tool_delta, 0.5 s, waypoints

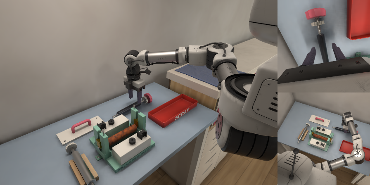R -18 481 771, 5 100 5, 69 1 -72, 54. Base. Camera 555, 0 50 87, 100 0 0

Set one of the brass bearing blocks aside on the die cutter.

R385555426501496430488 B500500500
